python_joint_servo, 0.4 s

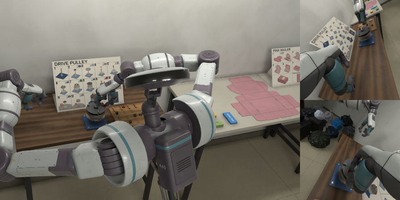R joints 128 58 -108 119 93 -41 -6, 632 -122 138, 1 1 -100, 42 91 1, 0, tips 24 43 134, 28 71 136, 9 56 78. L joints 86 42 -43 87 90 -84 -43, 784 217 150, -1 0 -100, -22 98 0, 17, tips 24 -32 134, 26 -84 135, 9 -55 93. Torso joints 426. Camera -622 759 1326, 58 -57 -59, -62 -77 13
right.servo_j([2.228, 1.011, -1.880, 2.084, 1.620, -0.724, -0.106])
right.gripper.move(0.000)
right.move_thumb(0.024, 0.043, 0.134)
right.move_index(0.028, 0.071, 0.136)
right.move_middle(0.009, 0.056, 0.078)
left.servo_j([1.499, 0.739, -0.748, 1.520, 1.576, -1.474, -0.758])
left.gripper.move(0.017)
left.move_thumb(0.024, -0.032, 0.134)
left.move_index(0.026, -0.084, 0.135)
left.move_middle(0.009, -0.055, 0.093)
torso.move(0.426)

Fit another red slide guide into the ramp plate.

right.servo_j([2.207, 0.933, -1.864, 2.046, 1.649, -0.709, -0.150])
right.move_thumb(0.025, 0.049, 0.131)
right.move_index(0.028, 0.067, 0.134)
left.servo_j([1.498, 0.739, -0.746, 1.522, 1.576, -1.473, -0.756])
left.move_thumb(0.024, -0.031, 0.133)
left.move_index(0.025, -0.084, 0.135)
